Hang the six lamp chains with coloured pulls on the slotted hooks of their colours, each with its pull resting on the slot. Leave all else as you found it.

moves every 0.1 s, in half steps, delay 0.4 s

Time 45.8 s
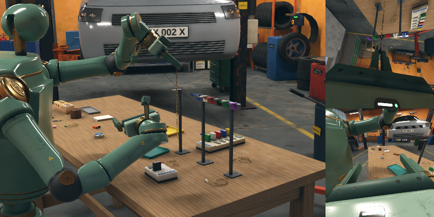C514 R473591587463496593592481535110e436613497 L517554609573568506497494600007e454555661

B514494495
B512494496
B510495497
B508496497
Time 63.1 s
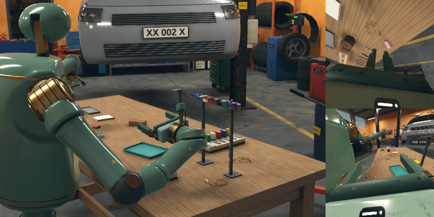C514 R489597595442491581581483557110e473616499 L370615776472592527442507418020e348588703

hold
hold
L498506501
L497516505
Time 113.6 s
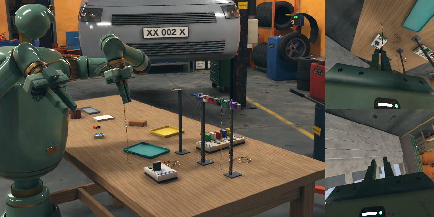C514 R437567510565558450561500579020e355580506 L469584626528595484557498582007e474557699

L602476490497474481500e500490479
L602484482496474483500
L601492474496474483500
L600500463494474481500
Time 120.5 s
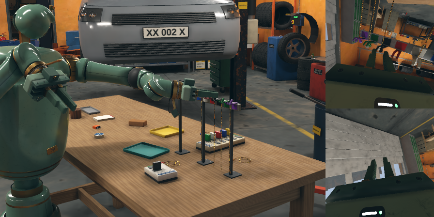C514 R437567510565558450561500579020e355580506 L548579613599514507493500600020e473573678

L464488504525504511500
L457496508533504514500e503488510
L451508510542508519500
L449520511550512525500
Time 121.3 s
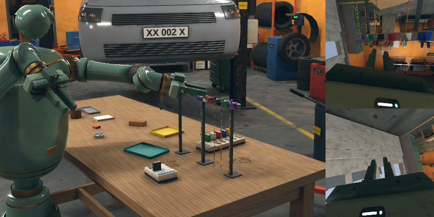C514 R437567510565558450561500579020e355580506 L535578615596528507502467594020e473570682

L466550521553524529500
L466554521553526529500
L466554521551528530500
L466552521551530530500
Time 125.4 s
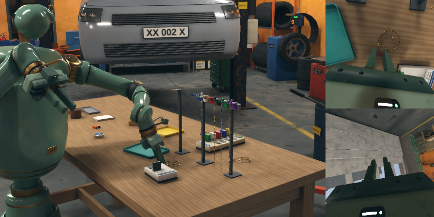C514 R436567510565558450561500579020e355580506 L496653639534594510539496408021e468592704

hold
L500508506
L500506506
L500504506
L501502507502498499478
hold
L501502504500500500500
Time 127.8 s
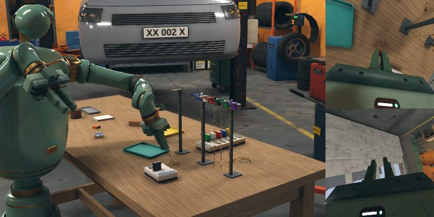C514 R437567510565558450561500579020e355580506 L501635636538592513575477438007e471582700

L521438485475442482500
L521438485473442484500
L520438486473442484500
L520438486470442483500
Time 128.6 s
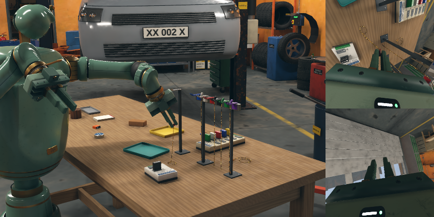C514 R437567510564558450561500579020e355580506 L510609630547587516583450526007e474564692

L525442484468446480500
L527444482468446480500
L530450480466446482500
L533454480466446482500
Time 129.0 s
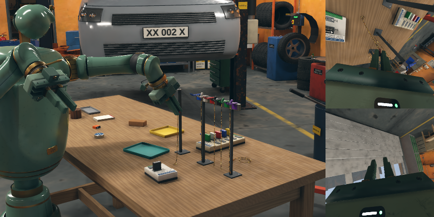C514 R437567510564558450561500579020e355580506 L515596627551584518557452567007e474555687

L536458480466450479500
L536464480468454480500
L535472483470460483500
L532478486474464485500
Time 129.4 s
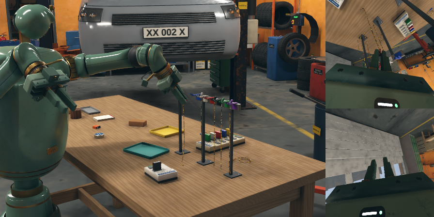C514 R437567510564558450561500579020e355580506 L521585623555581519519465592007e472549680

L528484490480472488500
L523488491484478490500
L519492494488484492500
L513496497492490494500
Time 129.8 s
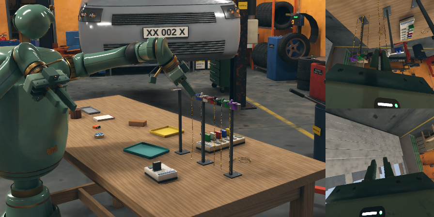C514 R437567510564558450561500579020e355580506 L529578619559578521484486598007e471546674

L508498501
L503498500499498498500
hold
hold
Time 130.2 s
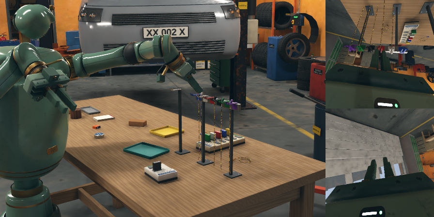C514 R437567510564558450561500579020e355580506 L533576618560577521468498595007e470546670

hold
hold
hold
hold
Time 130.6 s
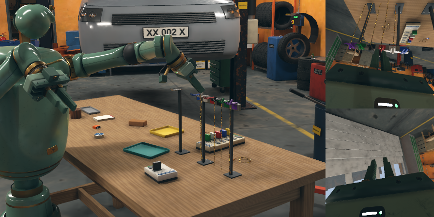C514 R437567510565558450561500579020e355580506 L534576618561576522467500594007e470546670

hold
hold
hold
hold
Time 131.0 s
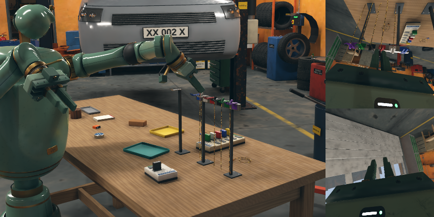C514 R437567510564558450561500579020e355580506 L534576618561576522467500594007e470546670

hold
hold
hold
hold
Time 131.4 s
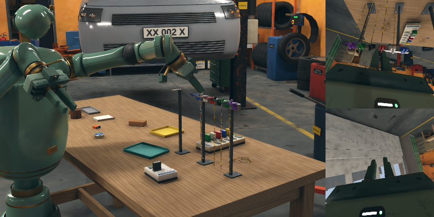C514 R437567510565558450561500579020e355580506 L534576618561576522467500594007e470546670

L501500502
L503500503
L505502503
L511502507
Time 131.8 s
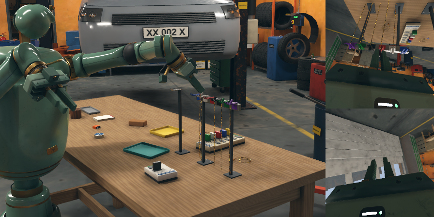C514 R437567510565558450561500579020e355580506 L534576618561576522467500594007e470546670

L513504510
L519504513500500497500
L520506514500500494500
L517508514501500492500
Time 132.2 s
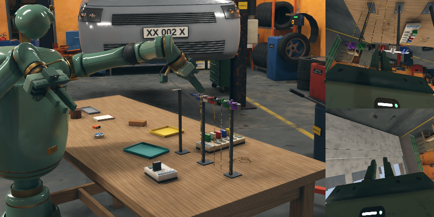C514 R437567510565558450561500579020e355580506 L535577618561576522467500594007e470547670

L512512511502500490500
L508514506504500492500
L503514503
L501512502500500497500
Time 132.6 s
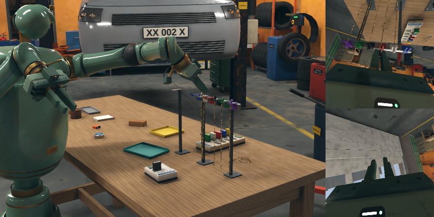C514 R437567510565558450561500579020e355580506 L539578621563575522467500594007e470548671

L498508501
L498504501
L498500501502500499513
hold
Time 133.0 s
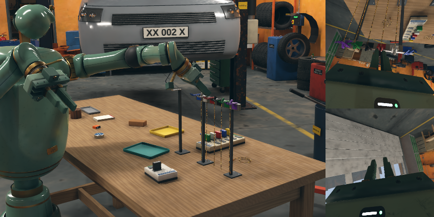C514 R437567510564558450561500579020e355580506 L541581622566571523467500594007e471550672

hold
hold
hold
hold
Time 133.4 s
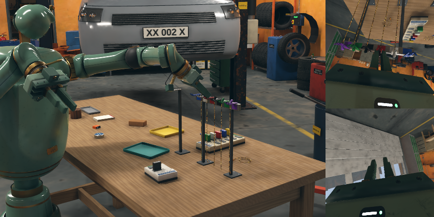C514 R437567510564558450561500579020e355580506 L541582622567571523467500594019e471550673

hold
hold
hold
hold
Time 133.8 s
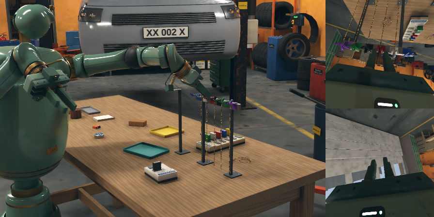C514 R437567510565558450561500579020e355580506 L541582622567571524467500594020e471550673

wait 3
L498492501
L496486501
L491476508498502501500
L487468516500504503500
L483460530500506506500
L480460541500506506500
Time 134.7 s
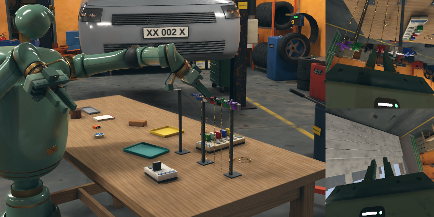C514 R437567510564558450561500579020e355580506 L541580622567570524467500594020e471550673

L480466548500506506500
L482472547499508508500
L487482537
L494488526501504504500
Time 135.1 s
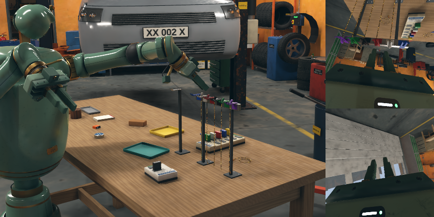C514 R437567510565558450561500579020e355580506 L537573627566573521471500596020e472546680

L496496514
hold
hold
hold
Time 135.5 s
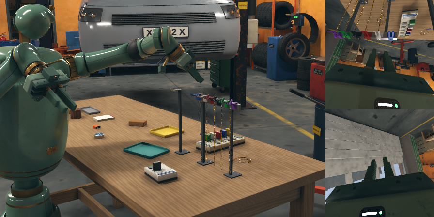C514 R437567510565558450561500579020e355580506 L535569635564575517475499597020e472544690

L500498500e503518497
Le508536491
Le508548488
L500498500499500498500e509554482
Le506556479
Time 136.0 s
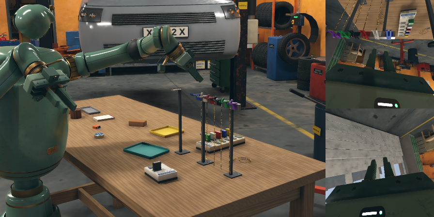C514 R437567510565558450561500579020e355580506 L534569635563575518475498597020e472545690

Le503558476
Le500556472
Le497554466
Le495550463
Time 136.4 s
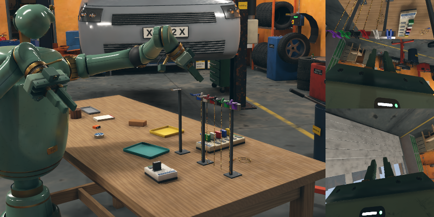C514 R437567510564558450561500579020e355580506 L534569635563576517475499597020e474556687

Le491550458
Le488546455
L500500503500498500500
hold
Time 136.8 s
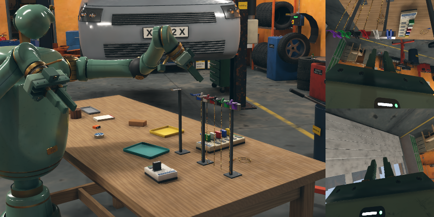C514 R437567510564558450561500579020e355580506 L534569635563576517476499597020e474567680

hold
hold
hold
L502504506498502501500
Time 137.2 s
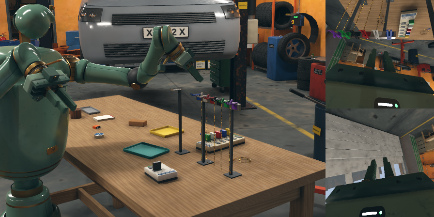C514 R437567510564558450561500579020e355580506 L534569635563576517475499597020e472573675

L507508518497506503500
L516518534494508505500
L523526546490512506500
L529536562486516509500
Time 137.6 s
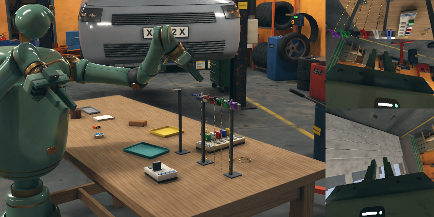C514 R437567510565558450561500579020e355580506 L535569636563576517475499597020e472573675

L531542576485518510500
L526548586488520510500
L518550589492520509500
L509552592495518507500
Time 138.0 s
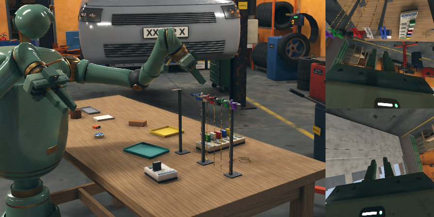C514 R437567510565558450561500579020e355580506 L539575645560579507483505598020e473577686

L502552595500516506500
L496554598504516505500
L493554597505516503500
L493554597504516505500e463528571
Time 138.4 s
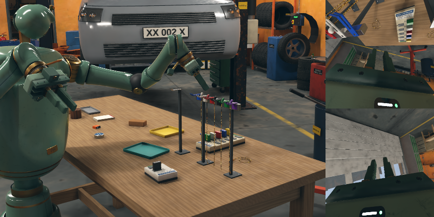C514 R437567510565558450561500579020e355580506 L543585663555583493497510599020e470584704

L493554597505516506500e462524564
L493556597505516506500e461518562
L492554599505516503500e458514559
L492554599505516503500
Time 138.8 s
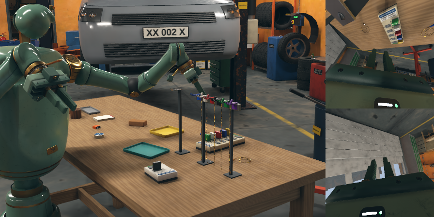C514 R437567510565558450561500579020e355580506 L542597683552585489508508599020e463591720

L493556597505514503500
L493560597507514502500
L495560596506516500500
L495560593507516499500
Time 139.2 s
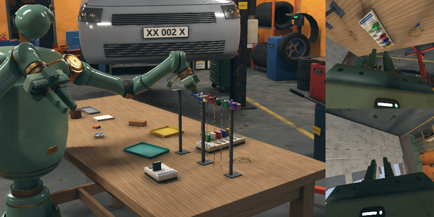C514 R437567510565558450561500579020e355580506 L541608703547587486520505598020e454594733

L497562589507514499500
L499562577507512499500
L503560563506510498500
L505550543505506496500
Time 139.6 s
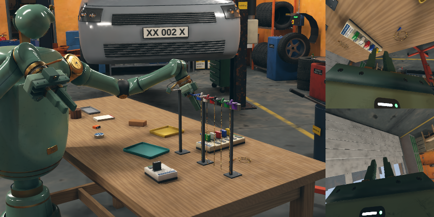C514 R437567510565558450561500579020e355580506 L539620723545588484531501595020e447596740

L505542527504504499500
L505528512
L505518503
L503508500
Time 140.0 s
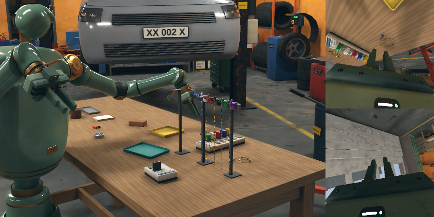C514 R437567510565558450561500579020e355580506 L540633736545588484538497592020e444598741

hold
hold
L500508497
L503520495500496500500
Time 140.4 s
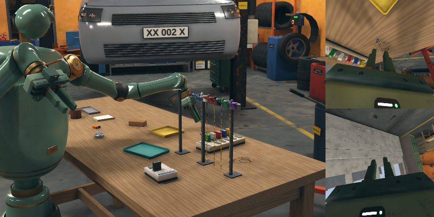C514 R437567510564558450561500579020e355580506 L541637738544588485539496592020e445599740

L508538488499492498500
L511548485499488498500
L511552485500488500500
L510546487500490500500
L508534491
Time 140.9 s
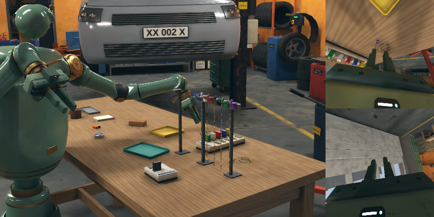C514 R437567510565558450561500579020e355580506 L541640737545588485537496593020e445601738

L506522495
L503514495
L502510496
L502510499500498500503
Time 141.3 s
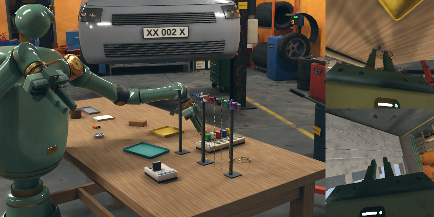C514 R437567510564558450561500579020e355580506 L544651734546588488530497595020e447604734

L502510499500498500503
hold
hold
hold
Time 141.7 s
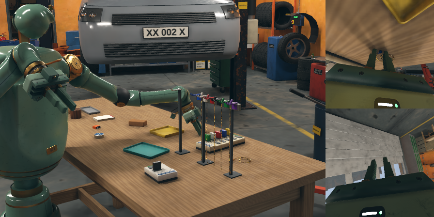C514 R436567510565557450561500579020e355580506 L544652734546588488530497595020e447604733

hold
L499508496
L499506496
L497504497
L497502497500502500478
hold
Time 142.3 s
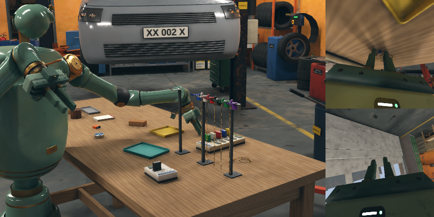C514 R436567510565558450561500579020e355580506 L544652734547588489529497596022e447604733

L496500498
hold
L498500501
hold
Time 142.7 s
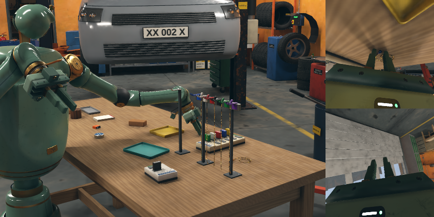C514 R436567510564558450561500579020e355580506 L544652734547588489530496595007e446604733

hold
hold
hold
L500502500
hold
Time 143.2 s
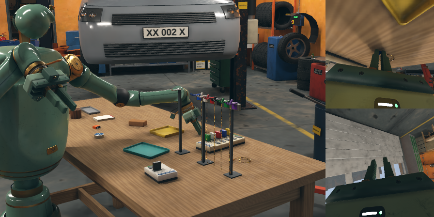C514 R436567510565558450561500579020e355580506 L544652734547588489530497595007e446604734

hold
L500496500
L499488498501502502500
L499472496503506497500
L496460493505510496500e494500508
L495448488508516494500e493496514
L494436484510520494500e494488518
L494422481514526491500
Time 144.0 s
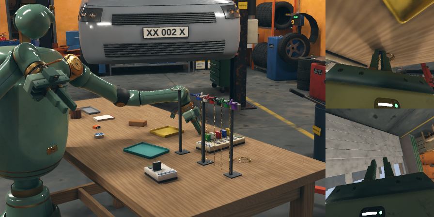C514 R437567510564558450561500579020e355580506 L544650733547588489532495595007e446604735

L493412477517530489500
L492400472520534486500
L491394468521538485500
L491392468524540485500
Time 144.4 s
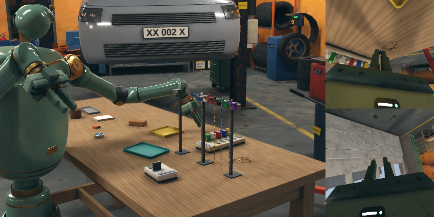C514 R437567510564558450561500579020e355580506 L543637730549586489544487589007e444602738

L491392468524542485500
L492390465527540485500e515462508
L490392464527540485500e518462503
L489394459528540484500e521464498
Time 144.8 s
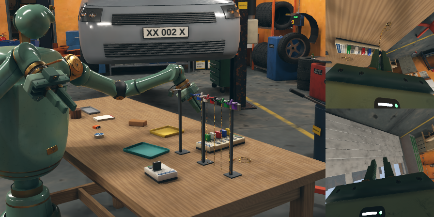C514 R437567510564558450561500579020e355580506 L541616724555583489563468571007e444595743

L488400455528538484500e525464492
L487406448531536487500e530466483
L486412441532536488500e536470472
L486418434532536488500
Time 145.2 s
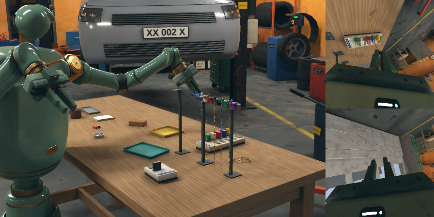C514 R437567510564558450561500579020e355580506 L540594716560579488575449543007e448587744

L483426428533536490500
L480436420535534492500
L476446416536532493500
L475460411537532495500
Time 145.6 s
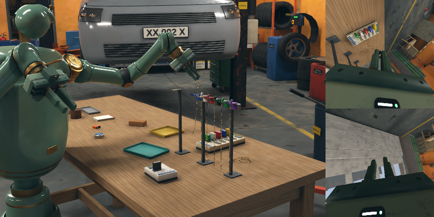C514 R437567510564558450561500579020e355580506 L537576705564576490577437509007e455580739

L472472408539532496500
L468484407539532496500
L465492406537532497500
L462504406540532498500e521464456
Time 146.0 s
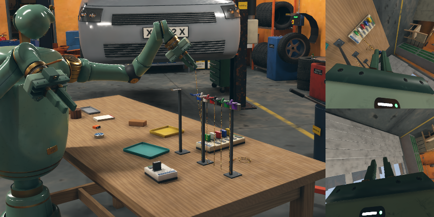C514 R437567510564558450561500579020e355580506 L532564687565576495572436474007e464574729

L464514408540532498500e516452463
L464524408541530499500e515448459
L466530408541528499500e516456445
L476532413543526498500e515462435
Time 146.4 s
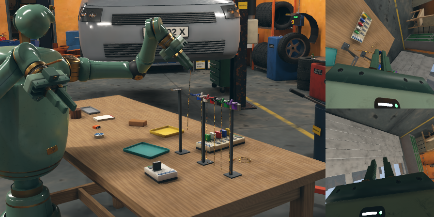C514 R437567510564558450561500579020e355580506 L526563668566575501561447441007e469568718

L482532420541524496500e511462433
L487528432537520497500e508472435
L492522444533516498500e505478438
L498520454529512497500e502480446
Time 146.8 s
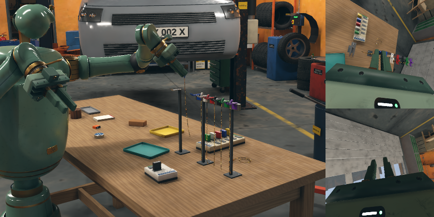C514 R437567510564558450561500579020e355580506 L520568648568573511546469417007e472558707

L504516465523510496500e501490457
L505510475517506496500
L507508486512504498500
L505504493507502499500
